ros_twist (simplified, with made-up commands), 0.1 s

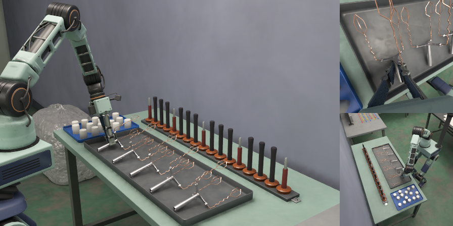R 500 120 38, -1 -34 -94, -29 -90 33, 13. Base. Camera -505 -1156 696, 70 64 -32, 67 -74 -2

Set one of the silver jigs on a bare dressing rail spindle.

twist: {linear: {x: 0.001, y: -0.001, z: 0.069}, angular: {x: 0.00, y: 0.00, z: 0.00}}
gripper: {position: 0.000}
cmd_vel: {linear: {x: 0.000, y: 0.000}, angular: {z: 0.00}}
